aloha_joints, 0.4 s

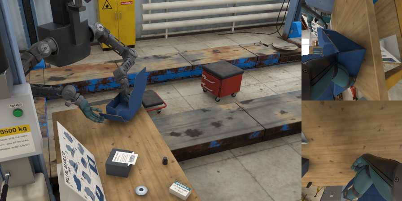R joints 24 73 -40 117 60 -38 -148, 572 -299 944, 94 31 -12, -19 19 -96, 70, tips 15 5 124, 21 90 125, 4 90 125, -12 90 122. L joints 37 37 -66 115 13 -62 -18, 522 73 844, 64 34 -69, -29 94 19, 4, tips 17 -42 122, 19 -62 125, 4 -60 123, -12 -57 120. Torso joints 336. Base. Camera 1614 -1296 1879, -49 71 -51, 82 57 1
[0.645, 0.638, -1.145, 1.999, 0.224, -1.078, -0.318, 0.04, 0.017, -0.042, 0.122, 0.019, -0.062, 0.125, 0.004, -0.060, 0.123, -0.012, -0.057, 0.120, 0.424, 1.277, -0.693, 2.044, 1.054, -0.662, -2.590, 0.73, 0.015, 0.005, 0.124, 0.021, 0.090, 0.125, 0.004, 0.090, 0.125, -0.012, 0.090, 0.122, 0.336, 0.000, 0.000, 0.000]

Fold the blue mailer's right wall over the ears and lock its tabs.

[0.642, 0.621, -1.156, 1.991, 0.189, -1.114, -0.306, 0.00, 0.019, -0.064, 0.111, 0.020, -0.044, 0.119, 0.004, -0.055, 0.121, -0.012, -0.056, 0.120, 0.460, 1.278, -0.690, 2.035, 1.170, -0.672, -2.685, 0.74, 0.015, 0.004, 0.124, 0.021, 0.090, 0.125, 0.004, 0.090, 0.125, -0.014, 0.090, 0.122, 0.335, 0.000, 0.000, 0.000]
